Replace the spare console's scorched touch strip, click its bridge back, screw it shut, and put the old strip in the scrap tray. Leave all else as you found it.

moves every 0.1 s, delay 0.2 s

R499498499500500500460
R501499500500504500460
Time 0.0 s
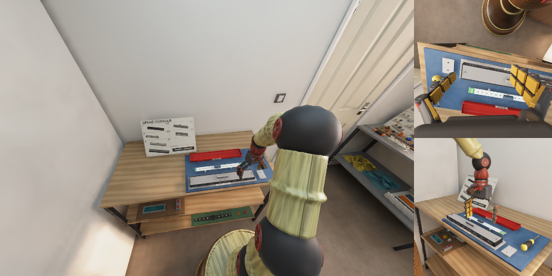C543 R564689373500600500407500463132e547547300

R505499503499511500460
R510501508498523499500
R515502515497535499500
R519503518496543500460
R521503519496548500460
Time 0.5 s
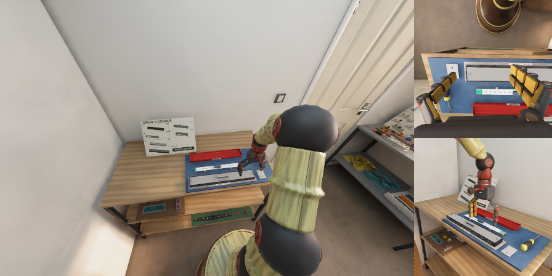C542 R569690378500600497400500495124e549550306

R521504519496550501460
R521503519497550502460
R521503519497549502460
R521503519497549502462
R520504520498550503500
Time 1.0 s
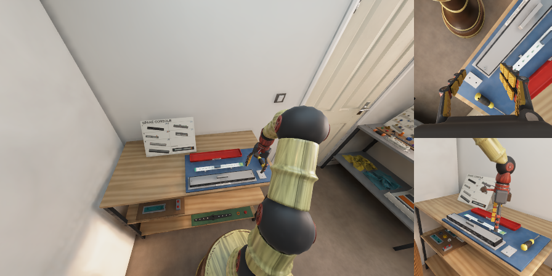C543 R580693388491599493437500578079e558558317

R520503521500550504500
R521503520501550504500
R521503519501550504500
R521503520502550503500
R521503521503550503500
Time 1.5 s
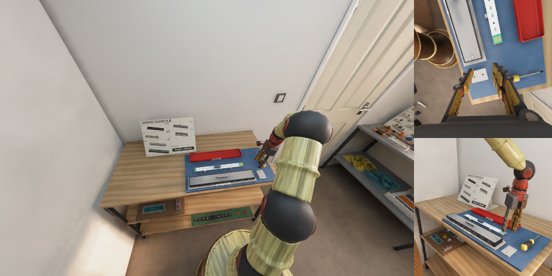C543 R591696400481598504526501596050e568564322

R521503521504550503500
R522503520504550502500
R519505518504545501500
R515508515504537500500
R510513509503525499500
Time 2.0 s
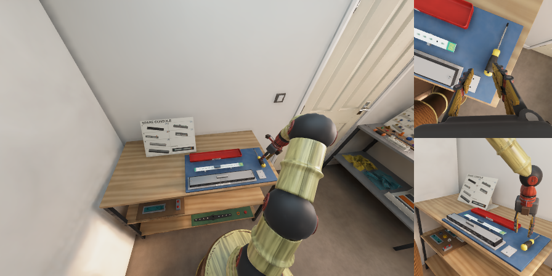C543 R603699412489596524593501537050e572566323

R505517504502513499500
R501517500
R499511499501501499500
R499504499
hold
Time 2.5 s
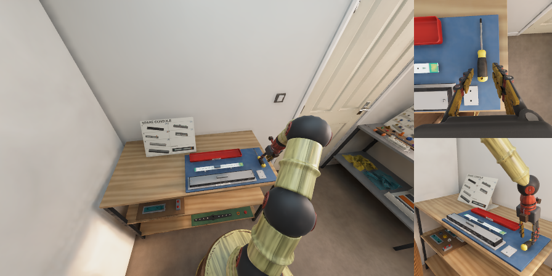C543 R606707415496596529599500513050e573570326

hold
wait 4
R499497498
R499496497
hold
hold
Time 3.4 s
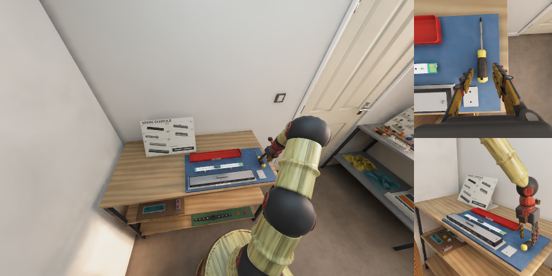C543 R606708414496596529599500514050e573570326

hold
R499504499
R499510500
R499516500
R499519499
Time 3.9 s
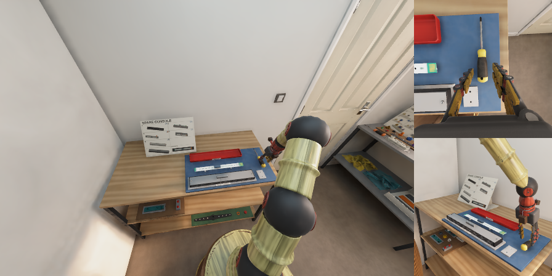C543 R606710415496596529599500513050e573571327

R499517498
R500511499
R500505499
R500502498500501500500
hold
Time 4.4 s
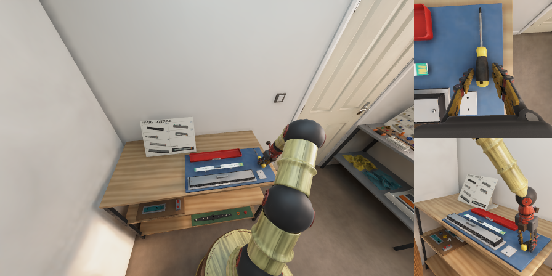C543 R606718415496596529599500514050e575576330

R499500498
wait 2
R499499498
R499498498500500501460
R499498498500500501460
R499498498500500500460
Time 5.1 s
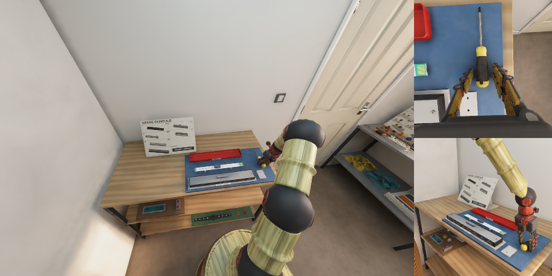C543 R606718415496596529599500513050e575576330

hold
hold
R500498499501500500460
R500498499501500500464
hold
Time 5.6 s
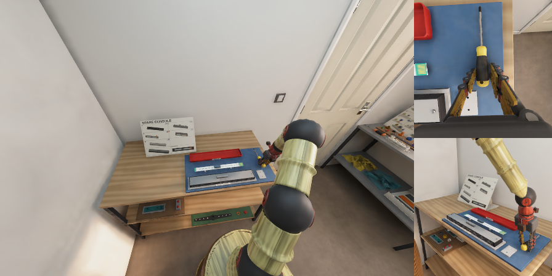C543 R606718415496596529599500513033e575576330

hold
hold
R499497499
R499493499
R500487499500500500500
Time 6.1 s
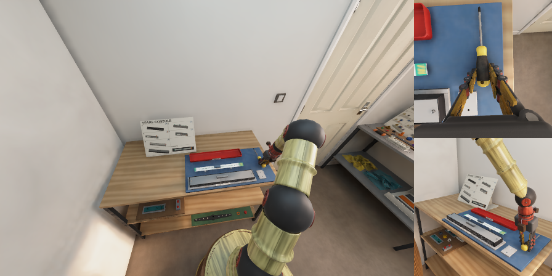C543 R606718415496596529599500513032e575576330

R504478498498498500500
R509470496494494499500
R517464497488487498500
R525463497482481496500
R530463500478477492500
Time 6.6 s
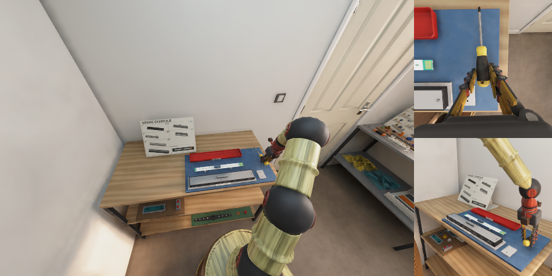C543 R610706414495598520597500523032e575572328

R530463504477475489500
R524463509477474486500
R517465512478473484500
R508468513480473482500
R501470513482473480500
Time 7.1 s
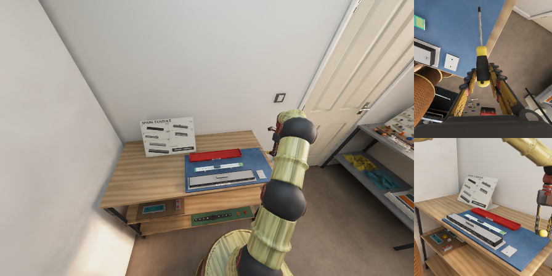C543 R623688417516597480577501564032e573582340

R493472512484473478500
R486476510486473477500
R479480507489473475500
R474483502491473474500
R470487495493473474500
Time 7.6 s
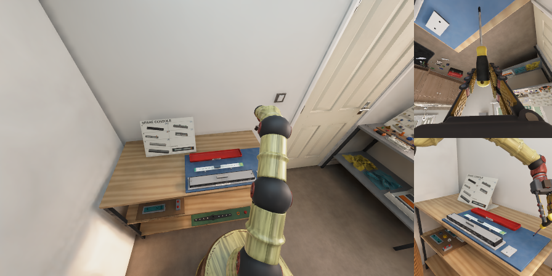C543 R620675423563573475537499593032e556581345

R468492490495474475500
R470500486498478479500
R476507486499483484500
R486515491499490490500
R494519495
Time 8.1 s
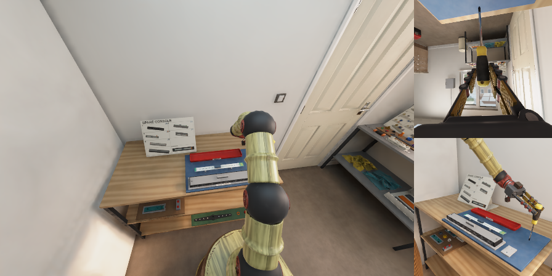C543 R606673419592538506494500600032e540574339

R498518498500500499500
R499513498
R499507497
R499503498
hold
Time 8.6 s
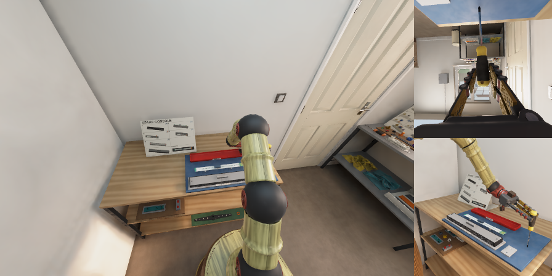C543 R604682418594534508491500600032e538579342

hold
R500503498500500505500
R500502498499500509500
R500502497499500516500
R500501496498500522500
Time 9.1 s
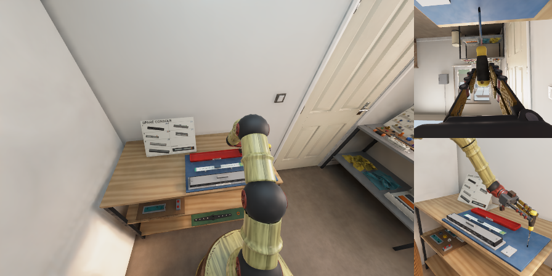C543 R604681419592538508491500600032e539578342

R501501496497500525500
R501501497497500526500
R501501498498500527500
R500502498498500527500
R500502498498500527500
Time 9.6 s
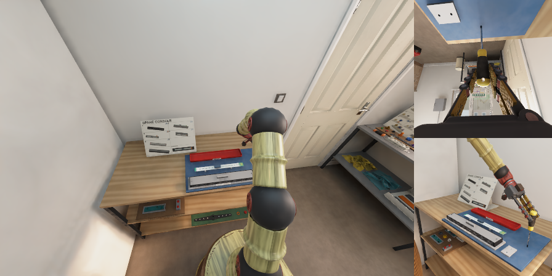C543 R605680419568574505491501600031e547566333

R500503498498500526500
R501503498498500526500
R501503498498500527500
R501503498499500527500
R500503498499500524500
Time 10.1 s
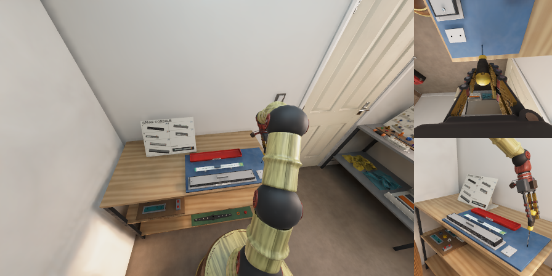C543 R606680419528596501491502600031e559564330

R500502498499500518500
R499502498500500513500
hold
R497501498501500504500
hold
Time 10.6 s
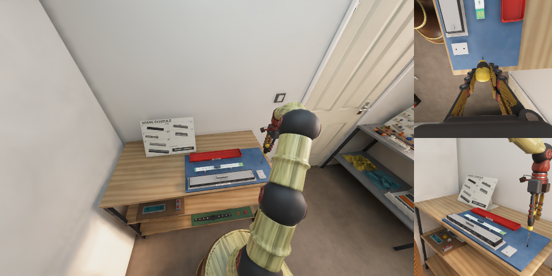C543 R606681419501600499491501600030e567568331

hold
hold
R498496499
R498490498501501501500
R496481494501505501500
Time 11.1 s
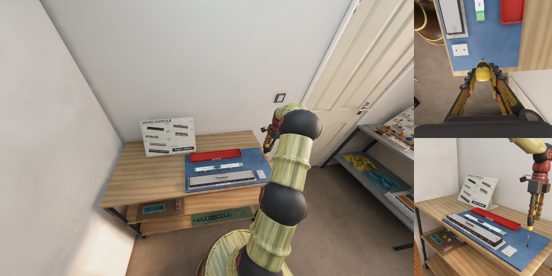C543 R606681419499600499490501600030e568568331

R492474488500512500500
R483475478500526500500
R474479468500540500500
R468483462499548500500
R465485460499553500500
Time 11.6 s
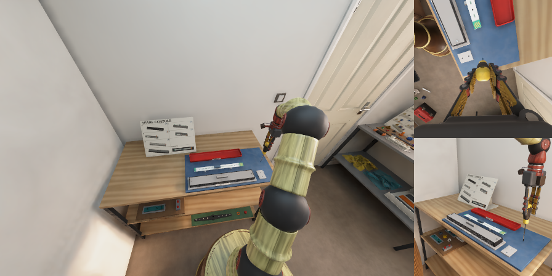C543 R599671410499600501529499596030e562557320

R464487459499555500500
R465487461499553500500
R470491467499545500500
R477496475499535501500
R487504486499521501500
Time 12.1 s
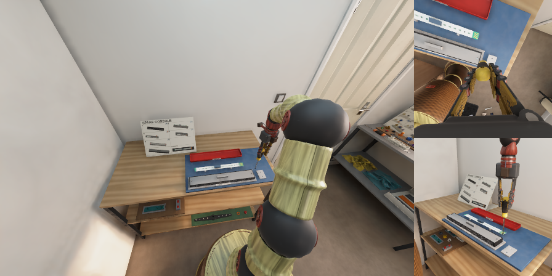C543 R581664390501600501595499532030e552545302

R495508494499509501500
R498508498499503501500
R499504499
R499501498
hold
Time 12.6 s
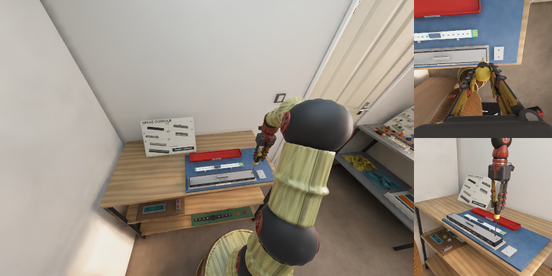C543 R578668387499600499599501512030e551545301

hold
hold
R500498499
hold
hold
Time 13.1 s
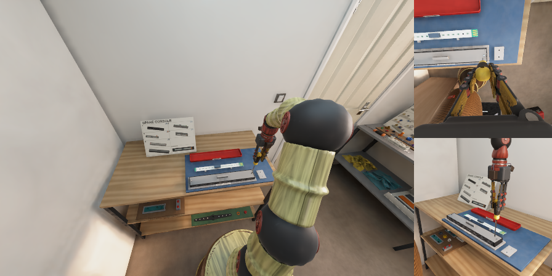C543 R578668387499600500599501512030e551545301

hold
R500499500
R501501502
R502503503500499499500
R502503504
R500502503
R500501500501500500500
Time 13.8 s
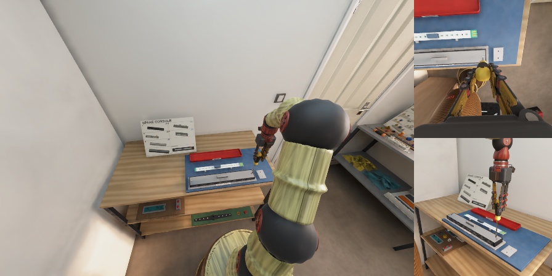C543 R579670388500600499599500513030e551546303

hold
hold
hold
hold
hold
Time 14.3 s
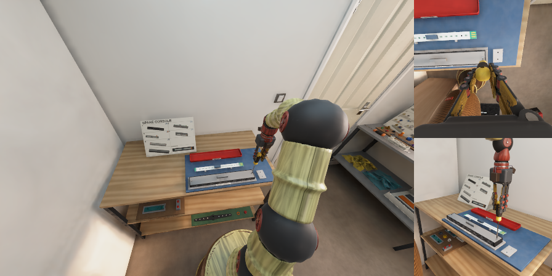C543 R579671389500600500599500513030e551546304

R499503499
R499506498500496500500
R499505498500477500500
R501501498500456500500
R501501499500446500500
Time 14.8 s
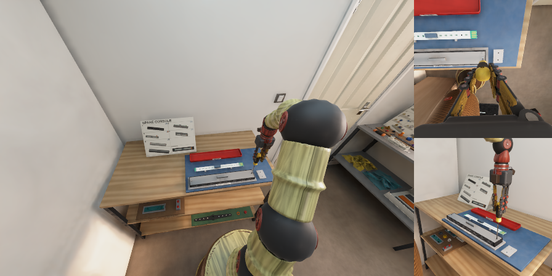C543 R579672389500600500596500527030e552546305

R501501499500444500500
R501501499500444500500
R501501499500444500500
R501501499500444499500
R501501499500448499500
